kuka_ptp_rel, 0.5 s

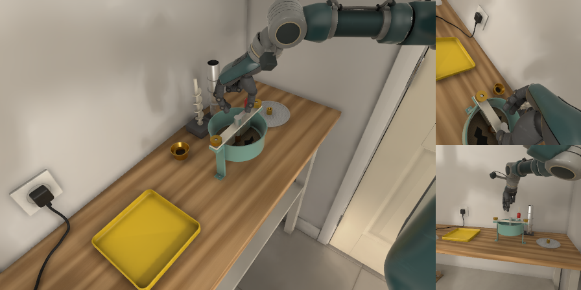R joints 40 59 -52 112 57 -60 15, 503 -179 212, -7 -3 -100, 85 52 -7, 35, tips 15 22 124, 23 72 125, 6 72 125, -10 40 66, -21 39 60. Torso joints 900. Base. Camera 122 220 640, 53 -46 -71, -69 -73 -4

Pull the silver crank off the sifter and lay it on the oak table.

PTP_REL {A1 -3.93, A2 2.70, A3 4.96, A4 -0.29, A5 -3.23, A6 3.19, A7 4.06}
GRIP(35.2)
